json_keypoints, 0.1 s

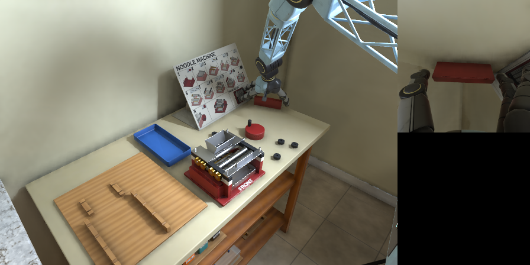R 711 -548 42, 11 -47 -88, 98 22 0, 152, tips 0 -91 176, 30 125 157, 0 89 178, -30 125 156. Base. Camera 274 587 697, 50 -64 -59, -80 -60 -3
{"arm": {"points": [697.7, -491.9, 147.7, 626.6, -567.0, 42.1, 794.7, -529.3, 42.8], "thumb": [0.0, -90.8, 176.1], "index": [30.3, 124.7, 156.8], "middle": [0.0, 88.5, 178.3], "ring": [-30.3, 124.6, 156.5]}, "base": [0.0, 0.0, 0.000]}

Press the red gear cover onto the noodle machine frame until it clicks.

{"arm": {"points": [698.2, -491.9, 146.5, 628.9, -566.4, 41.3, 792.5, -529.9, 41.1], "thumb": [0.0, -85.8, 176.1], "index": [30.3, 124.2, 157.4], "middle": [0.0, 83.5, 178.3], "ring": [-30.3, 123.9, 157.4]}, "base": [0.1, 0.0, 0.000]}
